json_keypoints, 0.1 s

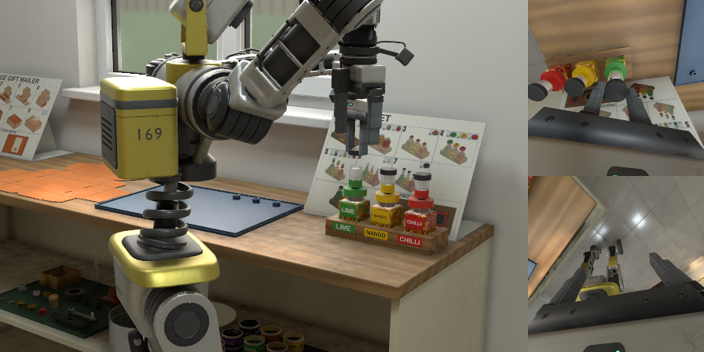R 279 -197 1180, 0 0 -100, 0 -100 0, 110. L 500 204 1061, 0 0 -100, -20 98 0, 38. Base. Camera -405 -1454 1427, 37 90 -23, 93 -37 1
{"right": {"points": [279.0, -197.0, 1299.5, 279.3, -131.9, 1179.6, 279.1, -261.9, 1179.5]}, "left": {"points": [499.9, 203.4, 1181.1, 493.9, 231.9, 1061.2, 505.2, 175.3, 1061.1]}, "base": [0.0, 0.0, 0.000]}

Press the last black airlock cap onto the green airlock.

{"right": {"points": [279.0, -197.0, 1299.5, 279.2, -131.8, 1179.6, 279.0, -261.8, 1179.4]}, "left": {"points": [499.3, 204.5, 1180.2, 494.8, 227.0, 1060.3, 503.7, 182.1, 1060.2]}, "base": [-0.1, 0.0, 0.000]}
